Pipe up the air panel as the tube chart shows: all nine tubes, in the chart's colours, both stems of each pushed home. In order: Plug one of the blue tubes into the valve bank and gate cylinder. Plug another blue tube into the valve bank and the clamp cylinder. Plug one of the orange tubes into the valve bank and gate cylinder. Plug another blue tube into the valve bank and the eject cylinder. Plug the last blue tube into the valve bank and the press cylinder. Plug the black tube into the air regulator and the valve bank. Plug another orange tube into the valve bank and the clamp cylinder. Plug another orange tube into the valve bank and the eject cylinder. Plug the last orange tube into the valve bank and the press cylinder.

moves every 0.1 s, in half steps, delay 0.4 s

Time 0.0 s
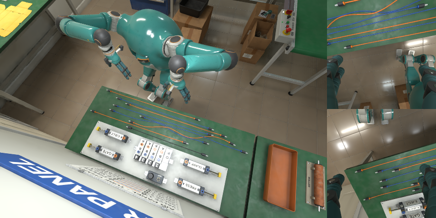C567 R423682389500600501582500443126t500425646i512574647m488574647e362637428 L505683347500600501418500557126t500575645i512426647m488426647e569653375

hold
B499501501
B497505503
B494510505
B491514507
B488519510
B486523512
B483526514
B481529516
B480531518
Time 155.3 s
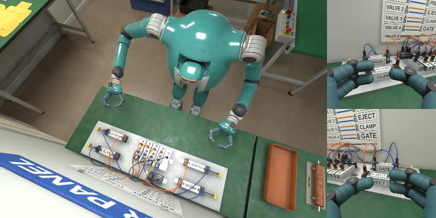C567 R411706339494511401400500506023t500479629i512519630m488520630e428687469 L556706282437511423422500563023t500520630i512481631m488480630e632718387

hold
hold
hold
hold
hold
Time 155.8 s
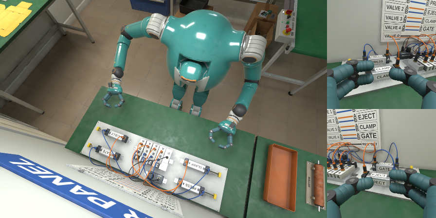C567 R411706339494511401400500506023t500479629i512519630m488520630e428687469 L556706282437511423422500563023t500520630i512481631m488480630e632718387

done
